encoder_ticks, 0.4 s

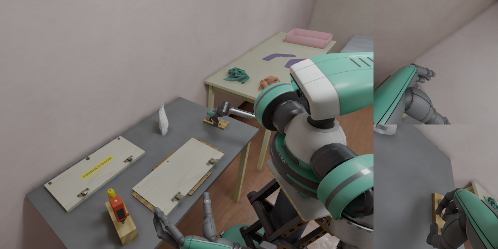R joints -38 17 52 117 9 -71 40, 144 -637 67, -13 -10 -99, 31 -95 5, 9, tips 17 30 107, 18 64 108, 6 44 74, -10 40 66, -22 39 59. L joints 25 26 13 121 79 -61 69, 488 174 507, 14 -99 8, -99 -14 1, 96, tips 15 12 123, 21 -106 124, 4 -106 125, -13 -107 122, -28 -104 102. Torso joints 333. Base. Camera 530 468 970, -15 -77 -61, -98 21 -3
1611,2237,2642,3380,2154,1245,2497,9,17,30,107,18,64,108,6,44,74,-10,40,66,-22,39,59,2328,2339,2191,3424,2948,1356,2828,96,15,12,123,21,-106,124,4,-106,125,-13,-107,122,-28,-104,102,333,0,0,2048

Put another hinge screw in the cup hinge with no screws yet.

1578,2207,2745,3302,2181,1276,2510,9,17,29,106,18,63,108,6,44,74,-10,40,66,-21,39,59,2329,2339,2191,3424,2947,1356,2829,96,15,12,123,21,-106,124,4,-106,125,-13,-107,122,-28,-104,102,333,0,0,2048
